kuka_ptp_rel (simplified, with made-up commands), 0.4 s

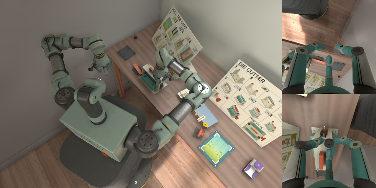R joints 88 21 -85 96 -130 116 84, 497 -62 128, 0 0 -100, -68 74 0, 35, tips 0 -25 146, 22 13 146, -22 13 147. L joints 95 59 -76 134 -120 126 150, 348 256 200, 0 0 -100, -45 89 0, 38, tips 0 27 147, 23 -13 147, -24 -14 146. Torso joints 329. Base. Camera -119 -293 1110, 42 25 -87, 50 -87 -1

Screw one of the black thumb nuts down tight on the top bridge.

R: PTP_REL {A1 4.00, A2 -0.24, A3 -5.73, A4 -0.56, A5 6.65, A6 -6.23, A7 -45.46}
R: GRIP(35.9)
R: SET_thumb({thumb_x 0.0, thumb_y -0.9, thumb_z -0.1})
L: GRIP(38.6)
